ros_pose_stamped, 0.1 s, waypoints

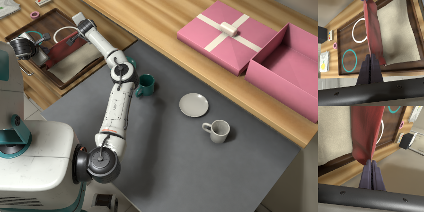R 787 -17 129, 71 32 -62, 43 50 75, 2. L 632 119 132, 66 5 -75, -54 -65 -53, 2. Camera -330 -429 1140, 57 3 -82, 5 -100 -1
right_pose: {position: {x: 0.7868, y: -0.0174, z: 0.1285}, orientation: {x: 0.377, y: 0.819, z: 0.325, w: 0.287}}
right_gripper: {position: 0.0018}
left_pose: {position: {x: 0.6322, y: 0.1186, z: 0.1318}, orientation: {x: -0.853, y: 0.381, z: -0.314, w: 0.169}}
left_gripper: {position: 0.0019}

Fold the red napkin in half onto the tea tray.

right_pose: {position: {x: 0.7701, y: -0.0369, z: 0.1031}, orientation: {x: 0.377, y: 0.820, z: 0.319, w: 0.288}}
right_gripper: {position: 0.0000}
left_pose: {position: {x: 0.6153, y: 0.0984, z: 0.1055}, orientation: {x: -0.860, y: 0.378, z: -0.309, w: 0.151}}
left_gripper: {position: 0.0011}
